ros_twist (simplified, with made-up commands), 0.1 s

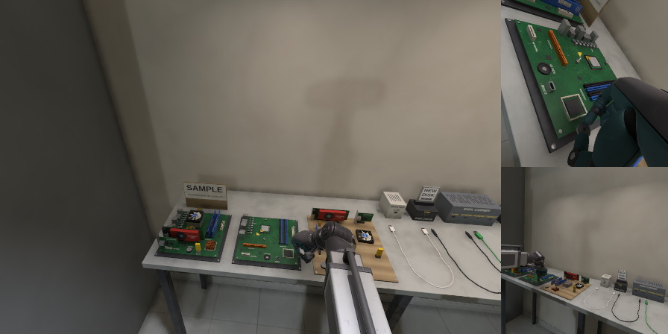R 637 -3 40, -1 0 -100, 86 51 -1, 0, tips 18 33 104, 18 61 104, 7 32 72, -8 28 67, -17 31 59. Base. Camera 44 172 782, 85 1 -52, 2 -100 0

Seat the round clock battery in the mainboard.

twist: {linear: {x: 0.033, y: 0.222, z: -0.015}, angular: {x: 0.00, y: 0.01, z: 0.27}}
gripper: {position: 0.000}
thumb: {thumb_x: 0.000, thumb_y: 0.000, thumb_z: 0.000}
index: {index_x: 0.000, index_y: 0.000, index_z: 0.000}
middle: {middle_x: 0.000, middle_y: 0.000, middle_z: 0.000}
ring: {ring_x: 0.000, ring_y: 0.000, ring_z: 0.000}
little: {little_x: 0.000, little_y: 0.000, little_z: 0.000}
cmd_vel: {linear: {x: 0.000, y: 0.000}, angular: {z: 0.00}}
